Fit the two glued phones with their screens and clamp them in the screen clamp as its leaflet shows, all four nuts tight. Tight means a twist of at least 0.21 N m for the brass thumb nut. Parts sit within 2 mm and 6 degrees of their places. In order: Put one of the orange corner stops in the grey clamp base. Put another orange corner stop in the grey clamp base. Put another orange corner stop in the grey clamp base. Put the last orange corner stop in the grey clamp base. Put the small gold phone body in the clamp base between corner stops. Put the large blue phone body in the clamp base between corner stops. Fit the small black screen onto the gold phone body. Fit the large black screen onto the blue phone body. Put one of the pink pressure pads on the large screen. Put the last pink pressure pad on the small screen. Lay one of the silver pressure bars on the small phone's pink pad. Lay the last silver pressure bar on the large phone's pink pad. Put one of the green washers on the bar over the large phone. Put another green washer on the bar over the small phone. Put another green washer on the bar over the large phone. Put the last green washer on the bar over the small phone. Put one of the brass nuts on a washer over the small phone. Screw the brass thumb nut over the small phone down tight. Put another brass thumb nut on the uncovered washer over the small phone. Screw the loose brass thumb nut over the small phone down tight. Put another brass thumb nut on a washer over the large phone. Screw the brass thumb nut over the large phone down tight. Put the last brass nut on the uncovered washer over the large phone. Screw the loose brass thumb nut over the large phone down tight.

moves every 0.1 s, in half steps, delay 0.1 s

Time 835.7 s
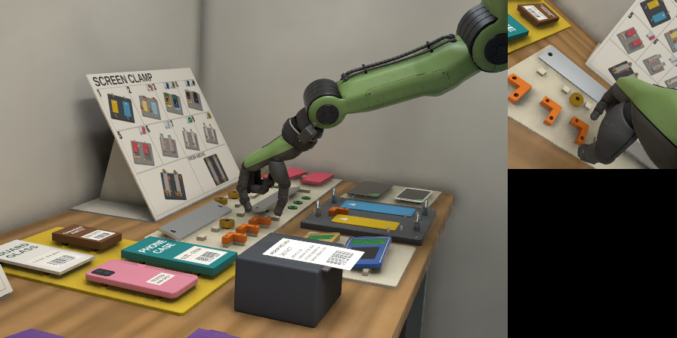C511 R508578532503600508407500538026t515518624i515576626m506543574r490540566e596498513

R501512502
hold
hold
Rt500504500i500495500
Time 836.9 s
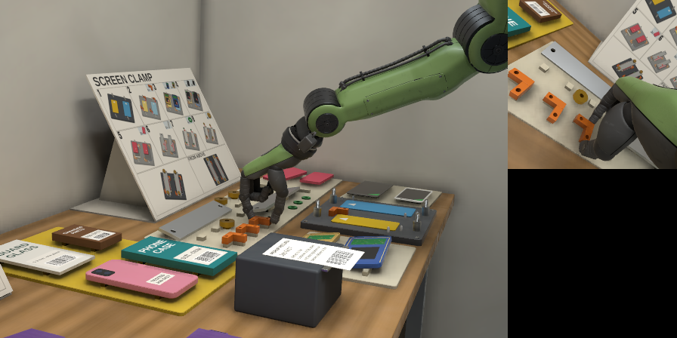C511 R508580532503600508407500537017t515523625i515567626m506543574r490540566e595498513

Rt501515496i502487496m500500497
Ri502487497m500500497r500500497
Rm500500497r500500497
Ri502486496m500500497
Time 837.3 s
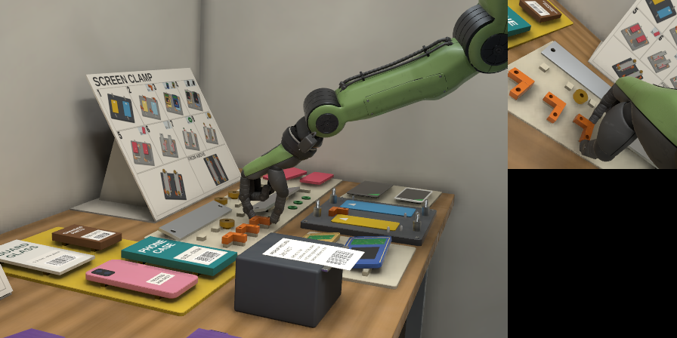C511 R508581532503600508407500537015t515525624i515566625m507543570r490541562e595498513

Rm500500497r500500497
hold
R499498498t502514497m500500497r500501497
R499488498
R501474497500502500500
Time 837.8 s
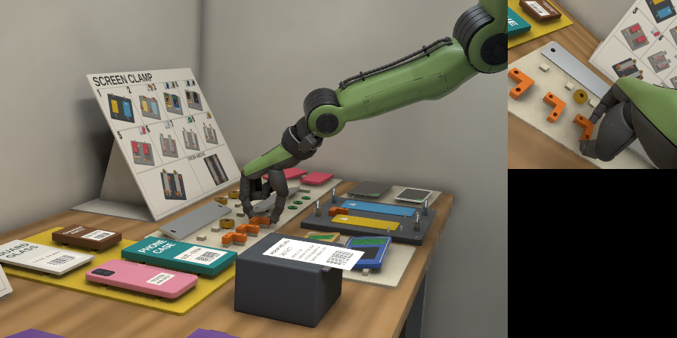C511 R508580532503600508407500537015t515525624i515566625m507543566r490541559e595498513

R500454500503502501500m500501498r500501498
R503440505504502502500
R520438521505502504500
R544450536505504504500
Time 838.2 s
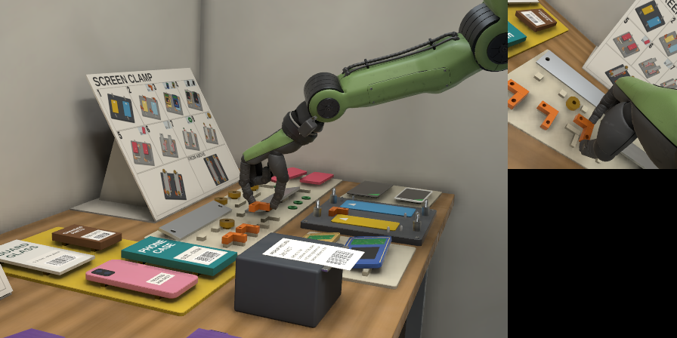C511 R508572532502600509408498538016t515524624i515566625m507544564r490542556e598497516

R565472554505504504500
R576490565504504502500
R584502570502502503500
R584502570
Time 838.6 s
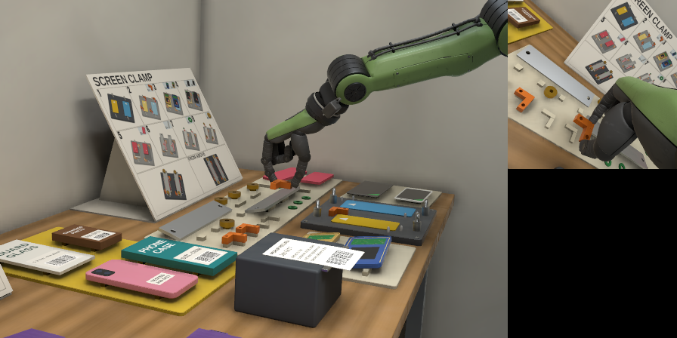C511 R519565542500599512409495541016t515524624i515566625m507544563r490542556e611490527

R586502569501496502500
R584500570500492500500
R586502569499490498500
R587500571498490497500
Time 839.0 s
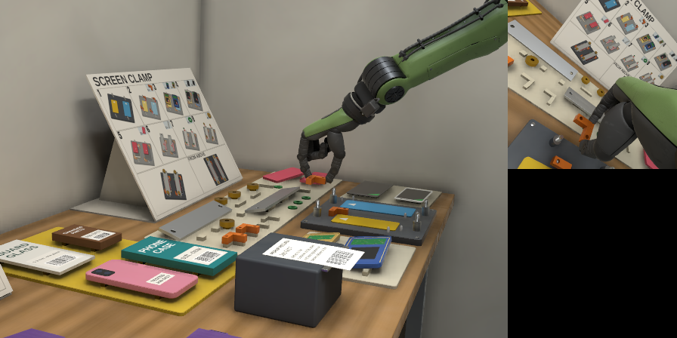C511 R537565557498599512408493538016t515524624i515566625m507544563r490542556e621477540

R586500569495490496500
R585500572494490494500
R586500569494492494500
R586500569493494493500
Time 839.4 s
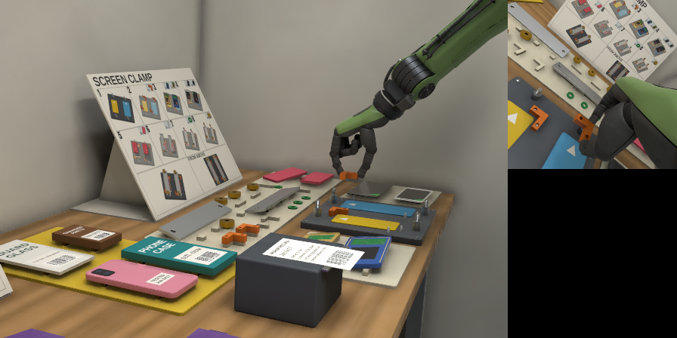C511 R554566571500600509405497532016t515524624i515566625m507544563r490542556e625464549

R586500569495500492500
R586500569496504493500
R580506563495512496500
R572516554499520498500
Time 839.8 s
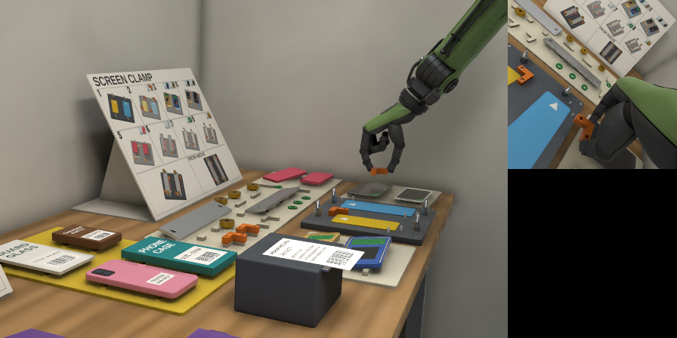C511 R572566585505600505405503530016t515524624i515566625m507544563r490542556e626457553

R547530534502526499500
R524538516504526502500
R508540502504522502500
R504536500503518501500
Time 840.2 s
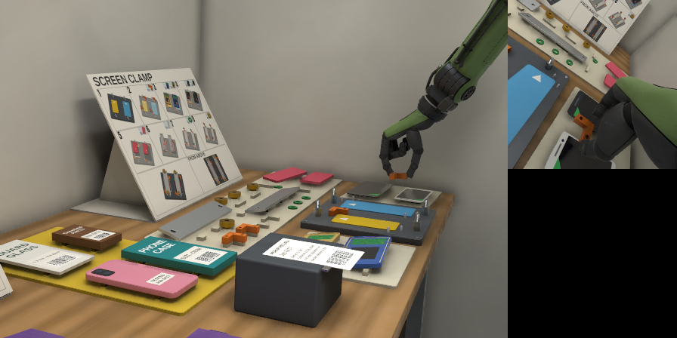C511 R582571593505600504411503545016t515524624i515566625m507544563r490542556e628463549

R502522499
R500508500502504499500
hold
hold
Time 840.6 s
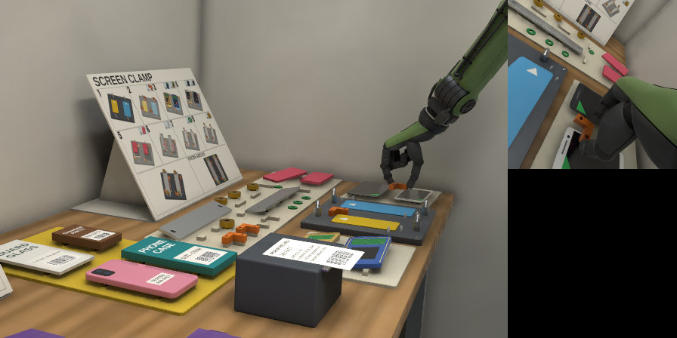C511 R583576593505600505415502552016t515524624i515566625m507544563r490542556e627468545

hold
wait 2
R498498501
hold
hold
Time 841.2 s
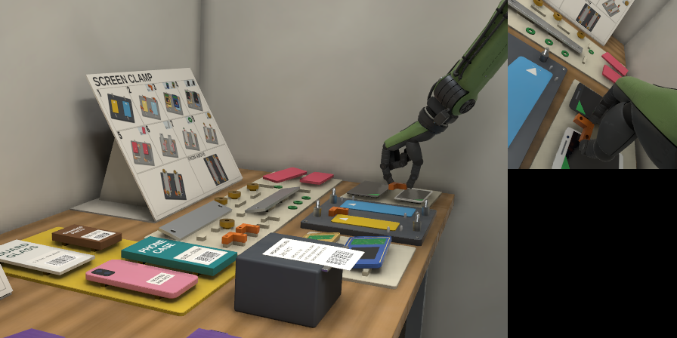C511 R583575593505600505415502552016t515524624i515566625m507544563r490542556e627468546

hold
B500500505
B500500519
R499500498 B500500538
R495500499 B500500553
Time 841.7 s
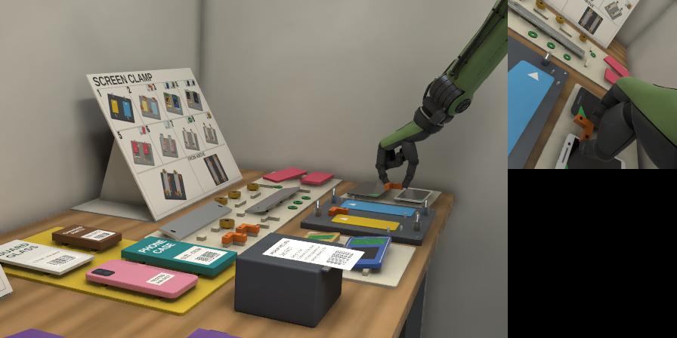C511 R578575592505600505413502550016t515524624i515566625m507544563r490542556e625468546

R494500497500500500500 B500500557
B500500550
B500500534
R505498502
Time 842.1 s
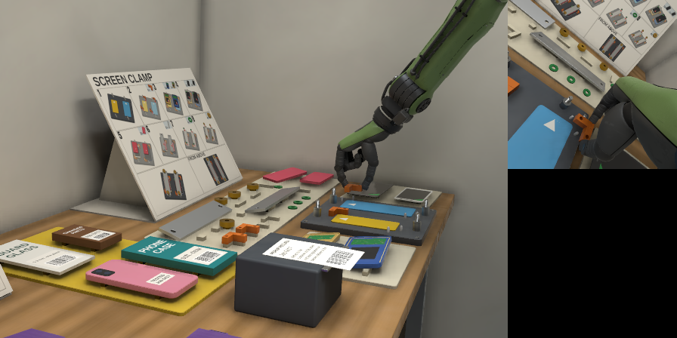C511 R555575584504600506407502536016t515524624i515566625m507544563r490542556e609468545

R506500504
hold
hold
hold
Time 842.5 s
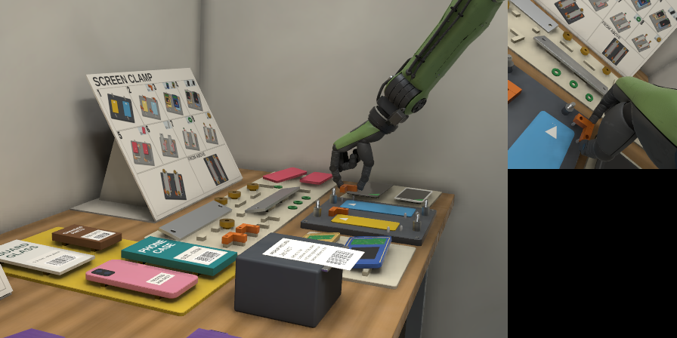C511 R554576583504600506406502535016t515524624i515566625m507544563r490542556e607468545

R499498498
hold
hold
hold
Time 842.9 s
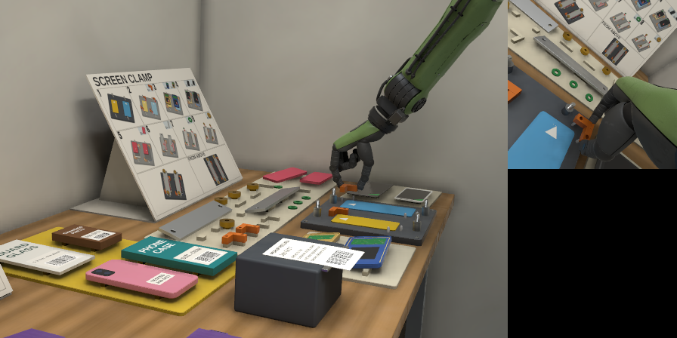C511 R554575583504600506406502535016t515524624i515566625m507544563r490542556e607468545

hold
R498508501501500502500
R498518501501502504500
R500522500
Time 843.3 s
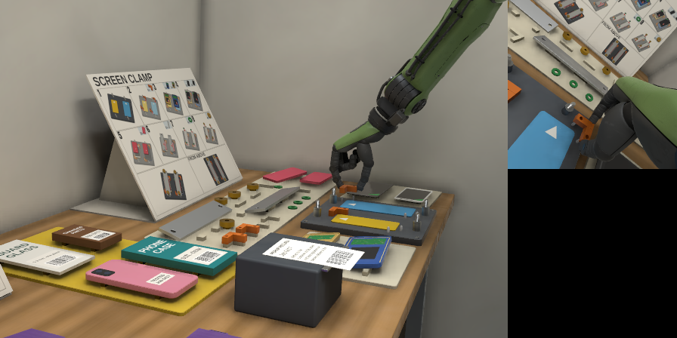C511 R554576584503600506407501535016t515524624i515566625m507544563r490542556e607469545

R500518500503500501500
R500514500503500501500
R499510498
hold
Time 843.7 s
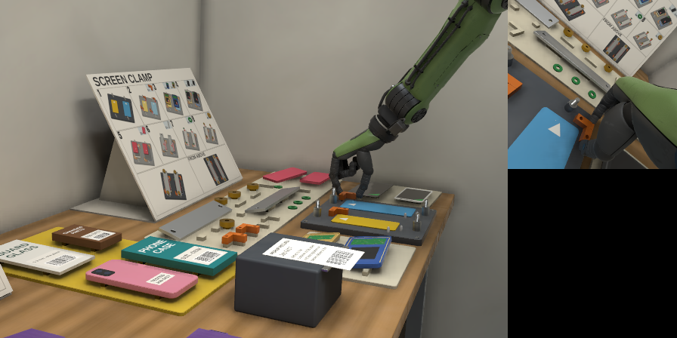C511 R554580584502600507407499536016t515524624i515566625m507544563r490542556e605473541

R500502500
hold
hold
Rt500511498i501490498r500501500
Rt500504499i500497499r500501500
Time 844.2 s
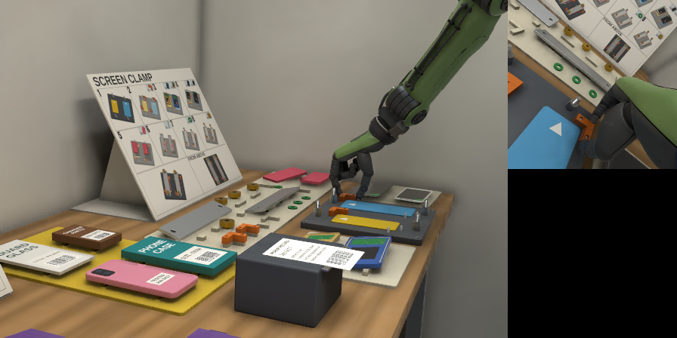C511 R554580584502600507407499536016t515524624i515566625m507544563r490542556e605474541

Rt500499500i500501500r500499500
Rt500498500i500502500r500499500
Rt500497500i500503500
Rt500496500i500504500
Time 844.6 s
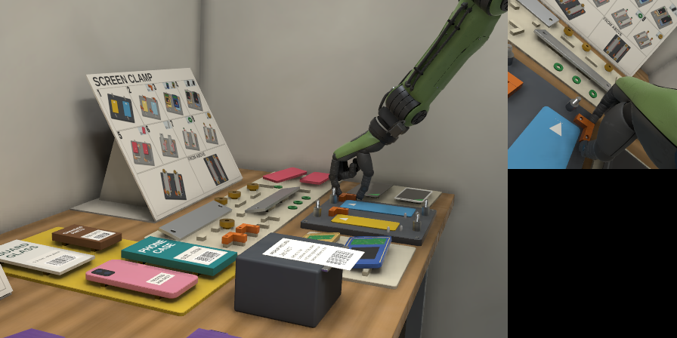C511 R554580584502600508407499536018t515523624i515568625m507544563r490542556e605474541

Rt500496500i500505500m500499505r500499504
Rt500498500m500499507r500498506
Rm500499507r500498506
Ri500501500m500500506r500499506
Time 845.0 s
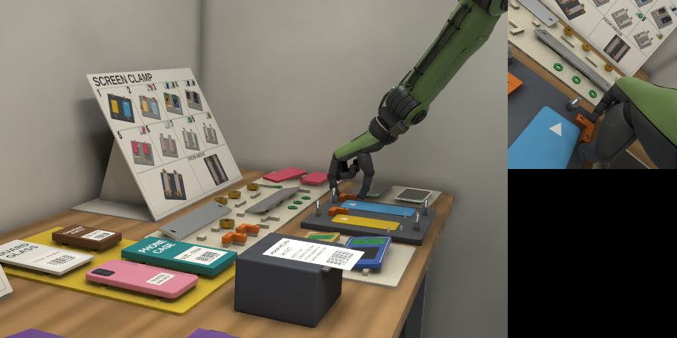C511 R554580584502600508407499536024t515519624i515573625m507543567r490541559e605474541

hold
Rm500501503r500500503
hold
hold
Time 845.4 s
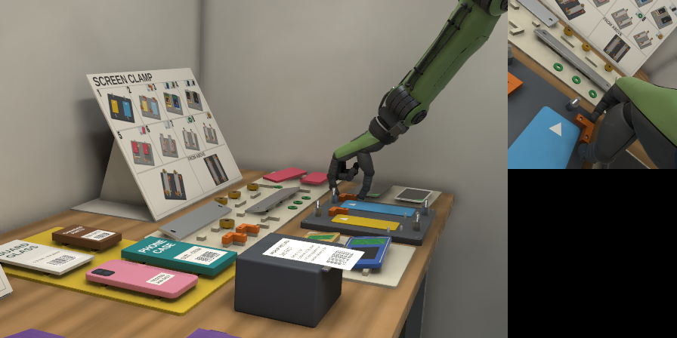C511 R554580584502600508407499536025t515519624i515574626m507544574r490540565e605474541

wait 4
R501472502499492498500t500499500i500502500
R497448499496484495500
R482444481496480495500i500501500
R464460458495480498500
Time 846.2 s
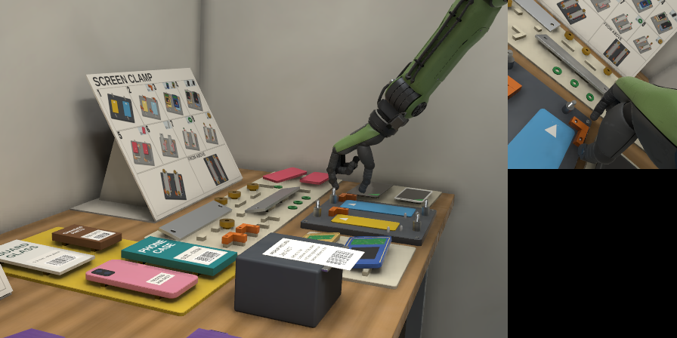C511 R554575584503600507405501531026t515518624i515576626m507544574r490540566e606469545

R445476436496486501500
R434490418499494503500
R429498410501500504500
R428500408502504506500
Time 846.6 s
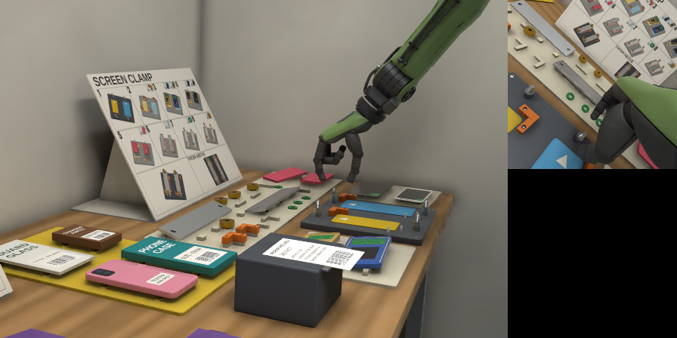C511 R544570572502600505402501522026t514518624i515576626m507544574r490540566e606463549

R429500410500508506500
R428498408500512506500
R430498407500514504500
R430498407499514503500
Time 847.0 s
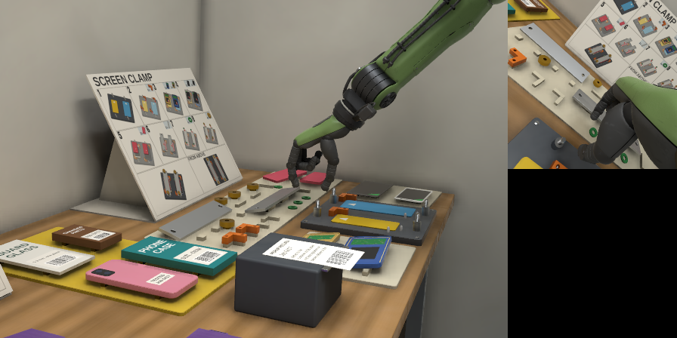C511 R529570554499600506404497527026t514518624i515576626m507544574r490540566e605471544

R432498408497512503500
R432498408496510501500
R440498416496508500500
R448500428495506498500
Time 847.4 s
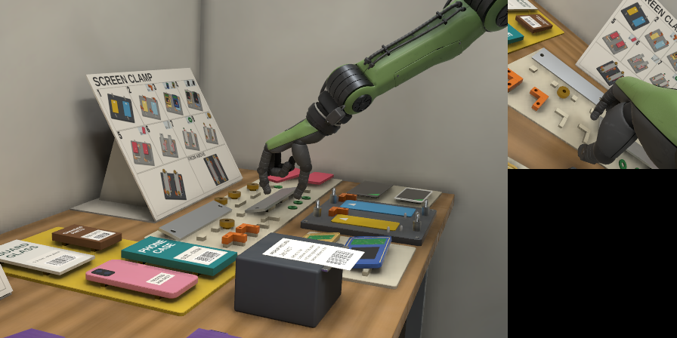C511 R515570535498600505407496536026t515518624i515576626m507544574r490540566e601483533

R465510447
R478518466497502497500
R491516482
hold
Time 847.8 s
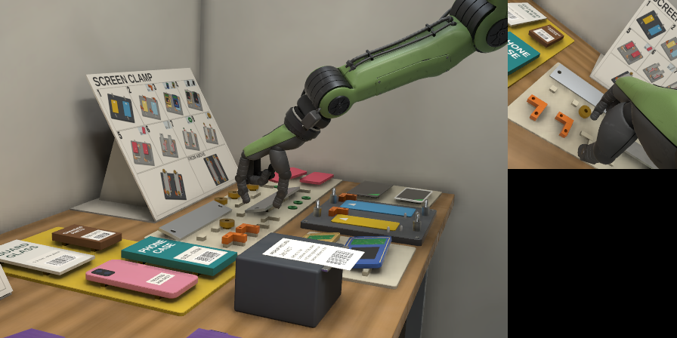C511 R507571523499600502408499539026t515518624i515576626m507544574r490540566e596491523

R500500500
hold
hold
hold
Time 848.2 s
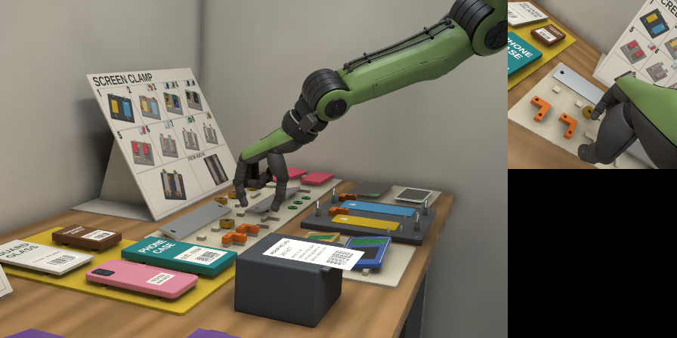C511 R507572522500600502408499539026t515518624i515576626m507544574r490540566e595492522

R489512487500498500500
R477524479497498499500
R479532478497498499500
R487530490
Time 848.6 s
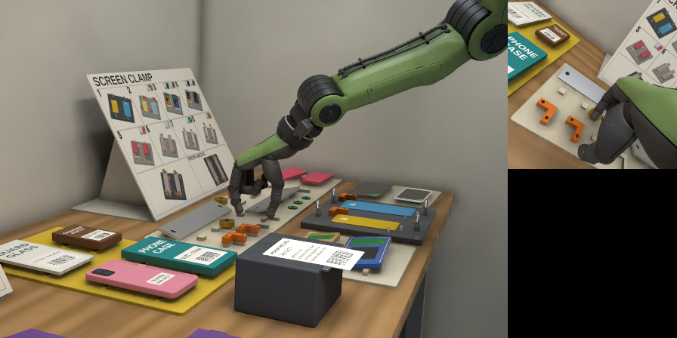C511 R504575520500600501407500538026t515518624i515576626m507544574r490540566e593493519

R497526497498498501500
R500520500
R503512501
R500504500
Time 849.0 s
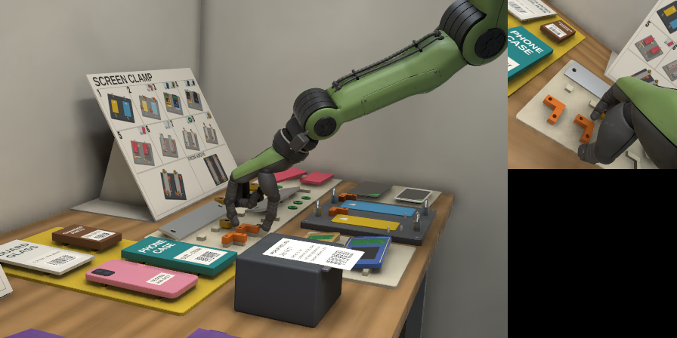C511 R503580519500600500407500537026t515518624i515576626m507544574r490540566e590495515

hold
Rt500504500i500495500
Rt500505500
Ri500494500
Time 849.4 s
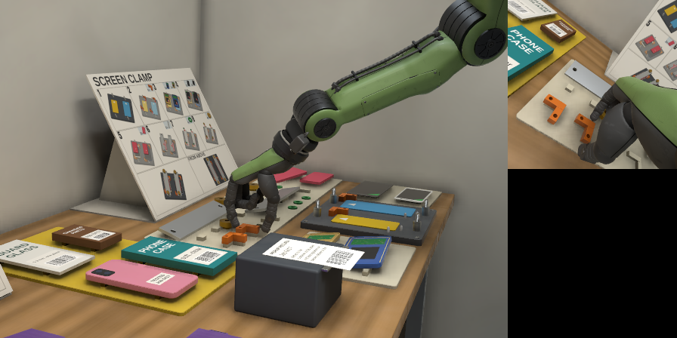C511 R503581519500600500407500537024t515520624i515573626m507544574r490540566e590496515

Rt500504500i500494500
Rt500503500i500494500
Rt500503501i500494500
Rt500502500i500496499
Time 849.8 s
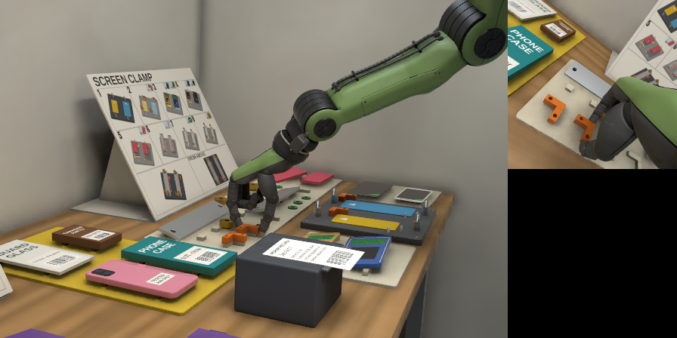C511 R503581519500600500407500537017t515523624i515568626m507544574r490540566e590496515

Rt501507498i501492497m500500498r500501499
Rt501513497i502487496m500500497r500500497
Rt501515496i502487496
R500500500i502487497m500500497r500500497
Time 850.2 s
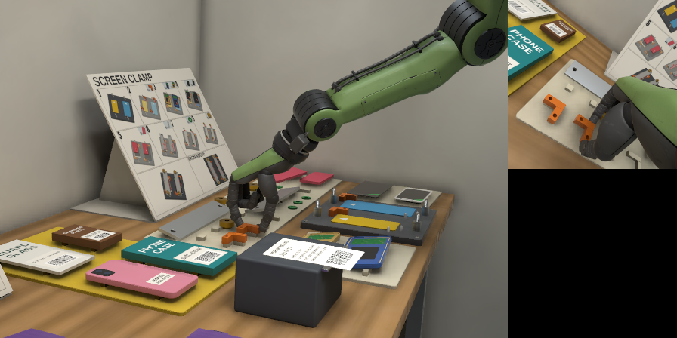C511 R503581519500600500407500537016t515524624i515566625m507544572r490540564e590496515

Rm500500497r500500497
Rm500500497
Ri502486496m500500497r500500497
hold
R500498500m500500497r500501497
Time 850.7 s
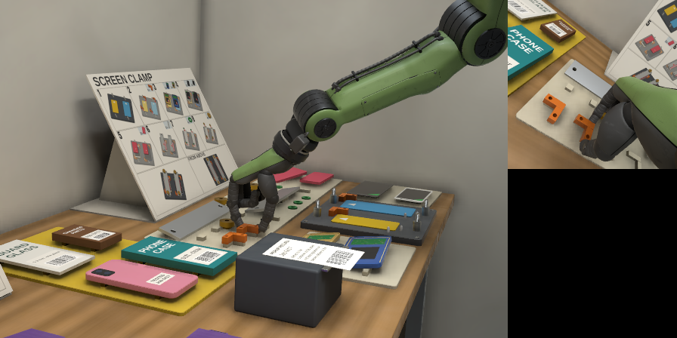C511 R503581519500600500407500537015t515525624i515567625m507544568r490540560e590496515

R500488500
R500476500500502500500m500500497r500501498
R499468498498508501500
R500470496495516498500
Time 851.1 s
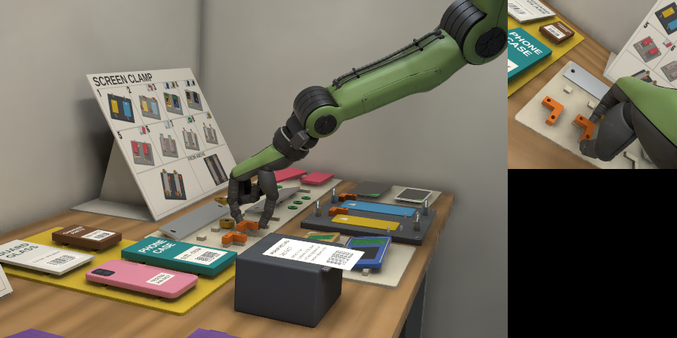C511 R503578519500600500407500537015t515525624i515566625m507544565r490541557e591495516

R500480494492526497500m500501499r500502499
R502492493489532494500
R501500491487536494500
R501500491487536494500
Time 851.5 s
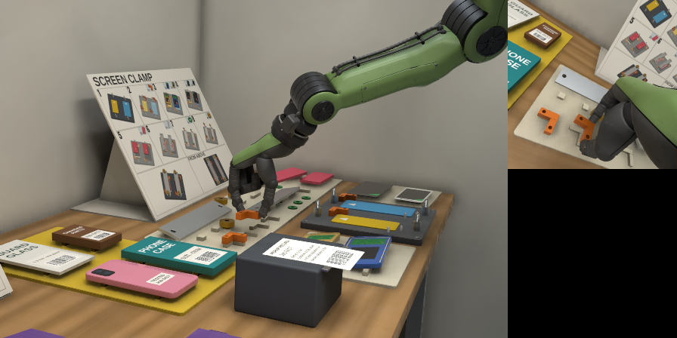C511 R503574518502600495415504552016t515525624i515566625m507545563r490543556e591495517

R501500491489536494500
R503500490491536493500
R501500491491536493500
R501500491491538493500
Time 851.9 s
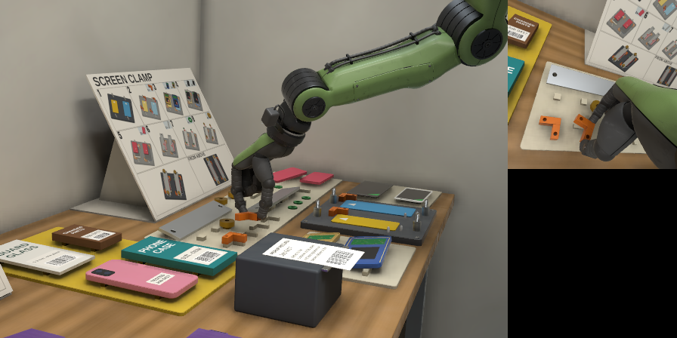C511 R504574516503599486431513571016t515525624i515566625m507545563r490543556e588496514

R503500490492538495500
R502500489493538494500
R503500490493538494500
R503500490495538493500
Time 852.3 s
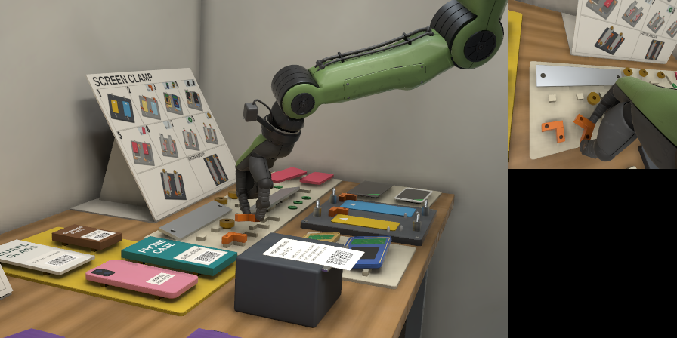C511 R504574514503598479453520586016t515525624i515566625m507545563r490543556e585497511

R503500490495536493500
R502500489495536493500
R505500490497538493500
R505500490497538493500
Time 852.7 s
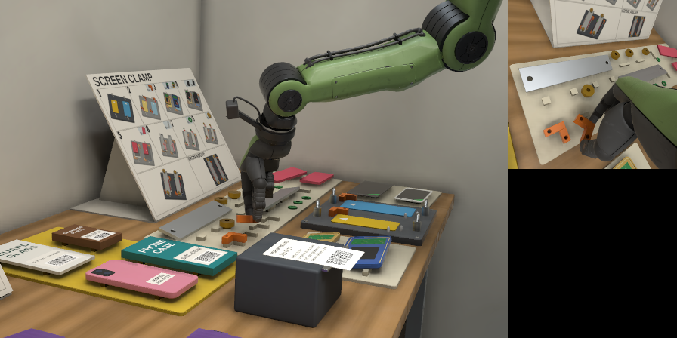C511 R504574511501597474478525594016t515525624i515566625m507545563r490543556e580498507

R503500490500538494500
R503500490500538494500
R505500490502538493500
R506500487502538493500
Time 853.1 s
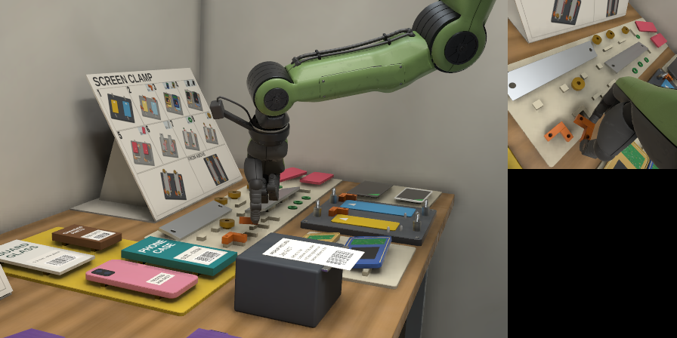C511 R505574509498596473506527596016t515525624i515566625m507545563r490543556e576499504

R506500487502538493500
R505500485503538492500
R505498485503538492500
R507498484505538492500
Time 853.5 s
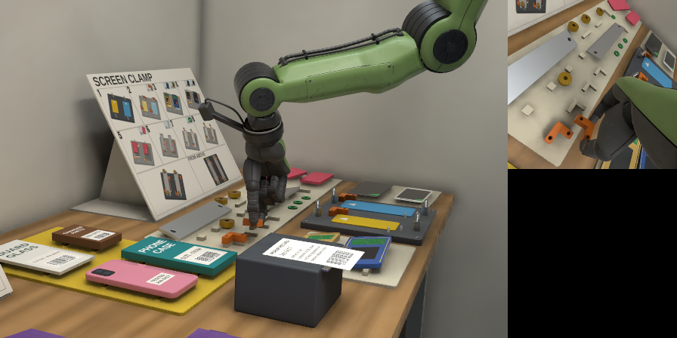C511 R506575507496597475533525591016t515525624i515566625m507545563r490543556e571499500

R508500482505538492500
R509500479506538493500
R509498479508536493500
R509498479508536493500
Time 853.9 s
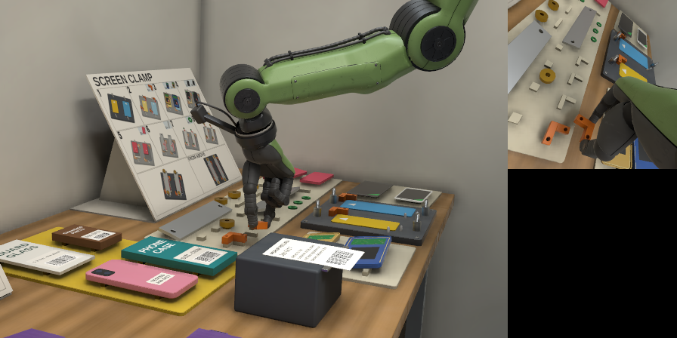C511 R507575503495598480557519580016t515525624i515566625m507545563r490543556e565498495

R510500477510536492500
R511500474512536491500
R513498473512536491500
R514498471512536493500
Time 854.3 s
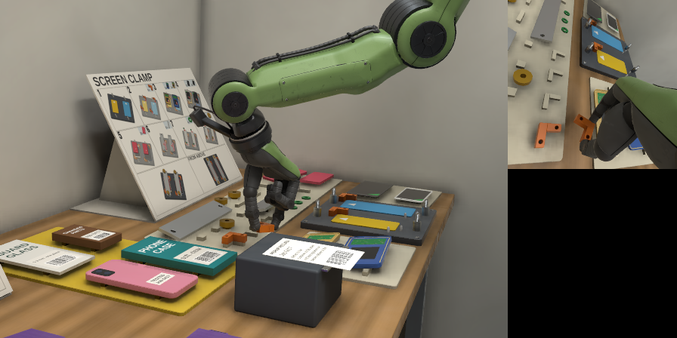C511 R510574499496599488577511563016t515525624i515566625m507545563r490543556e560497490

R514498471512532493500
R514500475510526494500t502514497
R511506479509520496500
R509510486507516497500
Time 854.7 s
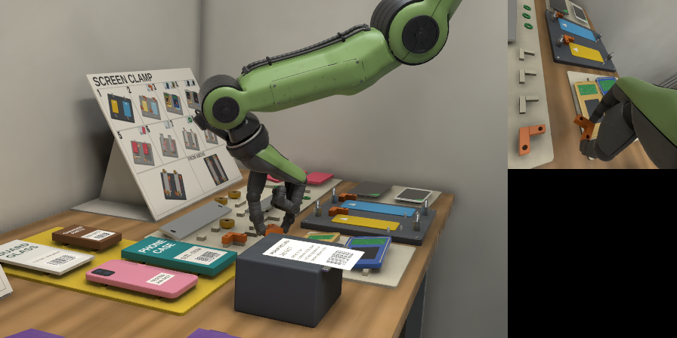C511 R513574494499600498589502545016t515525624i515566625m507545563r490543556e556496485

R505508492
hold
hold
hold
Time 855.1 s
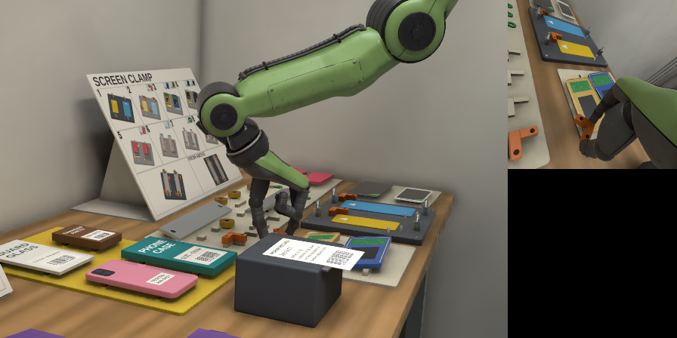C511 R514576492500600501592499539016t515525624i515566625m507545563r490543556e555496484

B500500497
B500500489
B500500477
B500500464
B500500452
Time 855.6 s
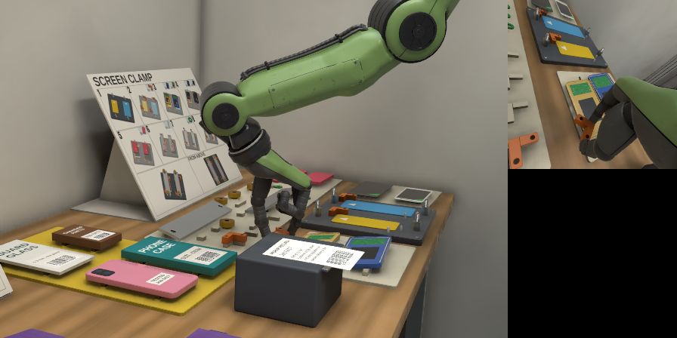C511 R515576495500600501593499536016t515525624i515566625m507545563r490543556e556496485

B500500441
R503502501 B500500433
B500500426
B500500421
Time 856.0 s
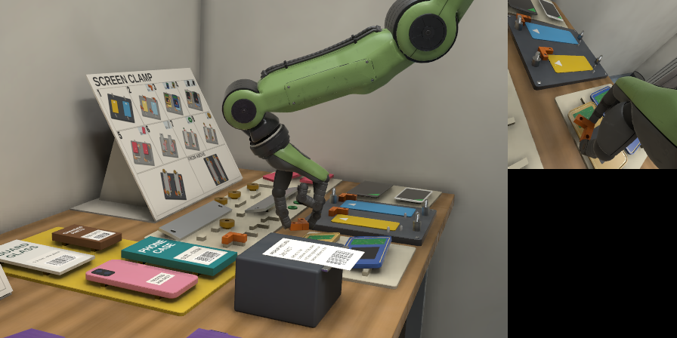C511 R525576511500600501598499521016t515525624i515566625m507545563r490543556e564496495

B500500418
B500500417
R500498500 B500500418
B500500421
